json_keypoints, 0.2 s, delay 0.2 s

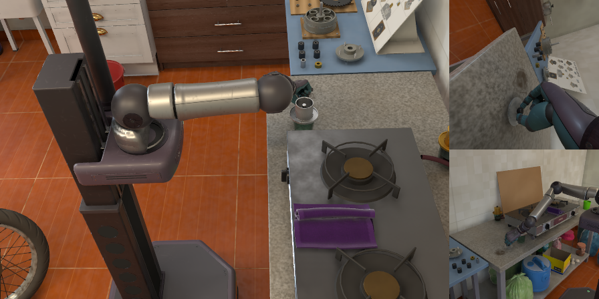R 542 409 27, 53 -8 -85, 15 99 0, 4, tips 15 33 125, 16 61 126, 6 44 74, -10 40 66, -22 39 59. Base. Camera 371 -924 1187, -7 70 -72, 100 2 -8
{"arm": {"points": [479.3, 418.9, 128.9, 540.6, 397.3, 27.3, 544.2, 421.1, 27.3], "thumb": [14.9, 33.1, 124.7], "index": [15.6, 60.5, 126.0], "middle": [6.1, 43.7, 74.3], "ring": [-9.8, 39.9, 65.7], "little": [-21.6, 39.3, 59.2]}, "base": [0.0, 0.0, 0.000]}

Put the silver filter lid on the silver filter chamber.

{"arm": {"points": [479.3, 417.5, 141.8, 540.9, 397.9, 40.2, 543.9, 417.7, 40.2], "thumb": [15.9, 42.8, 121.1], "index": [17.1, 50.2, 121.9], "middle": [6.1, 43.7, 71.3], "ring": [-9.9, 39.9, 62.7], "little": [-20.6, 39.3, 56.2]}, "base": [-0.1, 0.1, 0.000]}
